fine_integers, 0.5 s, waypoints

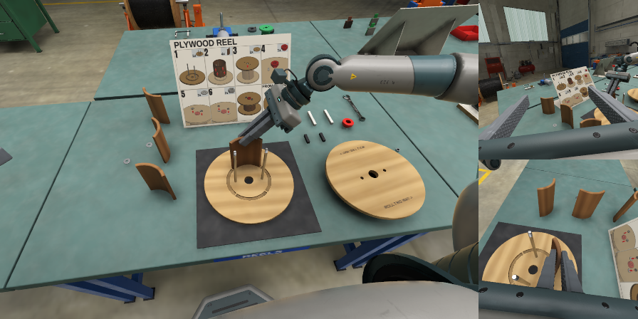R 534 -144 997, 9 67 -74, 99 -12 1, 11. L 452 323 1200, 75 -65 -7, -65 -76 5, 128. Base. Camera 127 -20 1448, 59 -16 -79, -26 -97 0
53404,-14383,99703,-19159,-16956,-7458,1128,45239,32326,120008,18799,-6482,17178,12800,0,0,0

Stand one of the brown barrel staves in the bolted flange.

53300,-14902,99313,-18950,-16778,-7759,34,45227,32312,120013,18797,-6492,17187,12800,0,5,3
